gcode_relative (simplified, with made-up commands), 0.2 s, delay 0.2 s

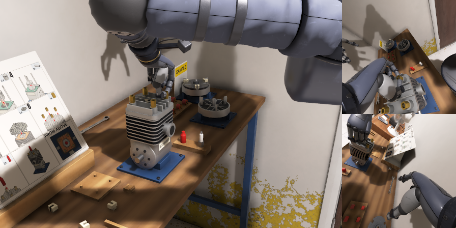R 601 -327 1092, 0 0 -100, 48 88 0, 96, tips 15 -12 123, 24 104 125, 7 106 125, -10 40 66, -21 39 59. L 433 -51 1000, 0 0 -100, 11 99 0, 1, tips 18 -35 106, 18 -58 109, 6 -44 69, -10 -40 61, -21 -39 56. Base. Camera 175 841 1380, 24 -88 -42, -97 -25 -1

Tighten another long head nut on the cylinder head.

T2 G91 G1 X0.1 Y-0.4 Z-0.5 A-0.1 B0.1 C-8.4 S0.2
T2 M100 (middle) 0.0 0.0 -1.5
T2 M100 (little) -0.2 -0.6 -1.1
